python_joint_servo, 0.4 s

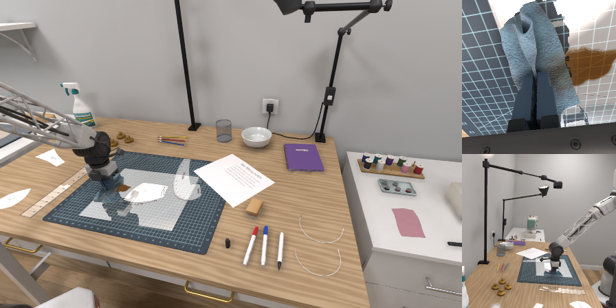R joints -57 -27 59 104 0 45 10, 316 448 25, 0 0 -100, 73 -68 0, 2. Camera 384 -425 624, 41 73 -55, 86 -51 -3
arm.servo_j([-0.987, -0.480, 1.038, 1.807, -0.001, 0.779, 0.169])
arm.gripper.move(0.002)

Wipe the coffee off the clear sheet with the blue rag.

arm.servo_j([-0.937, -0.482, 1.037, 1.815, -0.001, 0.772, 0.119])
arm.gripper.move(0.004)
